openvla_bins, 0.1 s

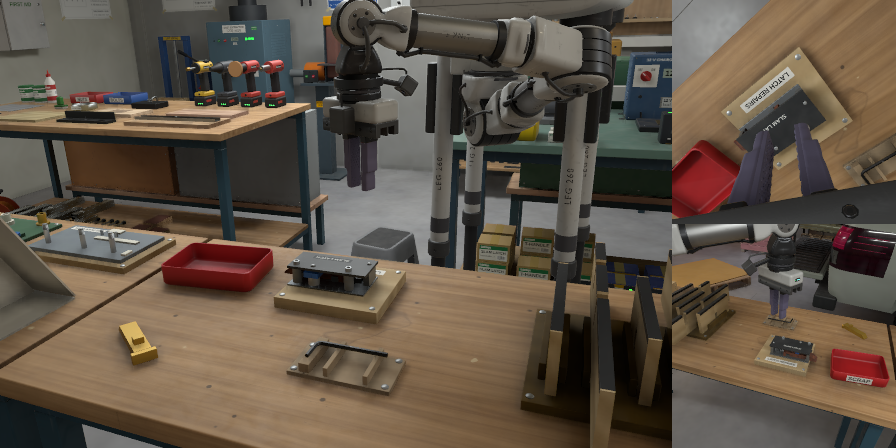R 38 -66 867, 4 94 34, 67 23 -71, 20. Base. Camera 404, -4 -94 -33

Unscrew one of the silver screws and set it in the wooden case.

111 138 126 128 131 129 46 128 128 128
